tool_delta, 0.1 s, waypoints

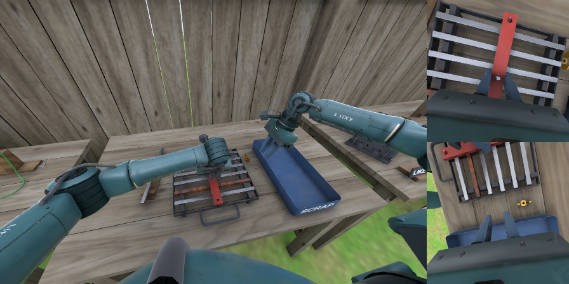R 193 397 408, -35 94 -7, -20 0 98, 26. L -9 462 370, -9 91 41, 98 0 21, 28. Base. Head -13 40. Camera 523, 0 64 77, 100 0 0

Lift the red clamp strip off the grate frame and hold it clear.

R497480499501508500500 L500500499500500500472 B500501501 E498499
